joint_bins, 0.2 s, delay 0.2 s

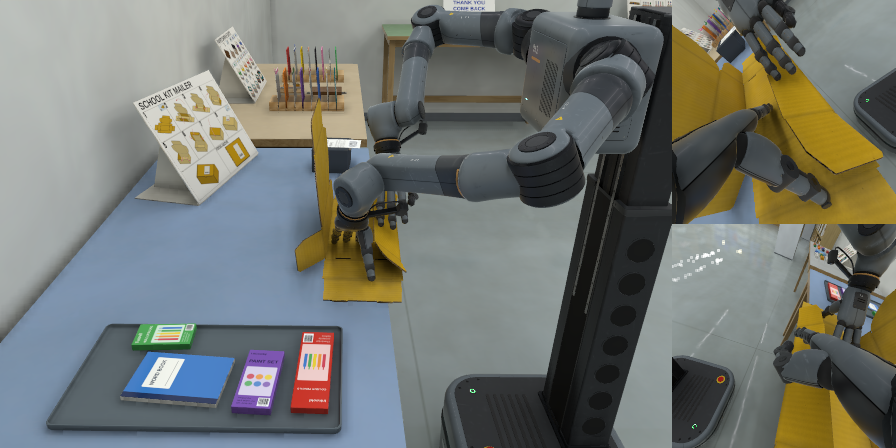R joints 76 61 -98 122 96 -35 -8, 395 -45 895, -27 -7 -96, 18 97 -12, 49, tips 45 82 85, 33 143 96, 6 153 102, -22 146 95. L joints 46 61 -66 105 86 -51 -41, 515 163 855, 3 17 -99, -9 98 16, 96, tips 42 11 121, 34 -145 93, 6 -157 97, -22 -144 97. Torso joints 715. Base. Camera 547 1212 1470, 1 -90 -44, -100 -1 0

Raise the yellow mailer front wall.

110 146 120 153 52 157 168 129 128 128 128 128 128 128 128 128 128 128 128 129 128 129 128 130 127 128 129 255 128 128 128 128 128 128 128 128 128 128 128 128 128 128 128 128
